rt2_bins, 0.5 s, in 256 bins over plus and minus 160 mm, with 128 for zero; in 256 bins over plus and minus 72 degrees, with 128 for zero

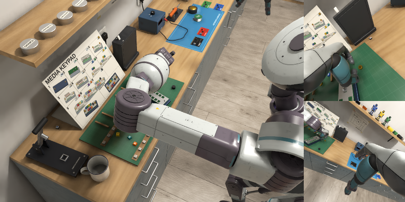R 328 -562 404, 0 0 -100, 100 -9 0, 119, tips 21 -14 152, 30 130 154, 6 130 155. L 734 -219 42, 0 1 -100, -99 11 1, 12, tips 24 -35 133, 26 -81 136, 9 -55 93. Camera 262 696 1097, 27 -58 -77, -90 -43 1

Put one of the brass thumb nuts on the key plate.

0 128 128 128 128 128 128 0 128 128 128 128 128 128 128 128 128 128 128 121 128 128 128 229 128 128 128 128 128 128 128 128 128
